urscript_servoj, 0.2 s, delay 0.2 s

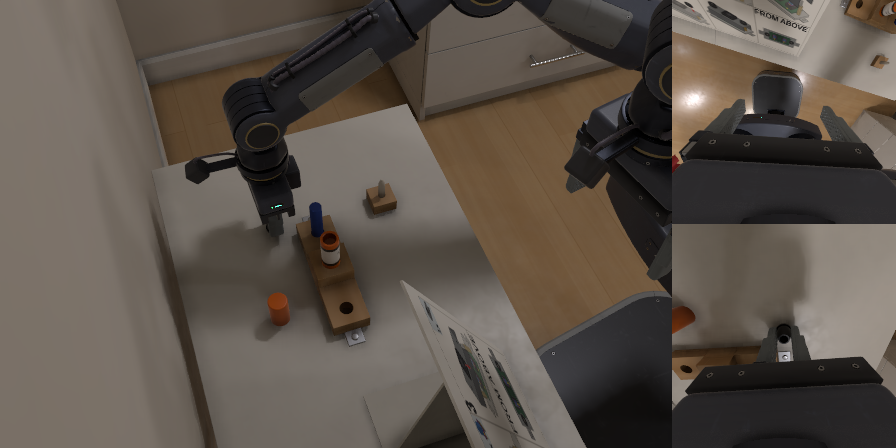R joints 21 56 2 55 -23 64 -1, 599 -412 26, 0 0 -100, -17 -99 0, 19. L joints -48 28 -3 81 -13 85 48, 376 -39 317, 0 0 -100, 0 -100 0, 110. Torso joints 494. Camera 815 228 951, -26 -52 -82, -87 49 -3
servoj([0.3665, 0.9780, 0.0397, 0.9590, -0.4043, 1.1172, -0.0119]) # right
rq_move(211) # right
servoj([-0.8421, 0.4855, -0.0527, 1.4206, -0.2199, 1.4922, 0.8381]) # left
rq_move(0) # left
set_torso([0.494])

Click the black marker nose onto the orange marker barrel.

servoj([0.3338, 0.8939, 0.0463, 0.9875, -0.4007, 1.1767, -0.0244]) # right
rq_move(239) # right
servoj([-0.8421, 0.4848, -0.0527, 1.4216, -0.2199, 1.4919, 0.8381]) # left
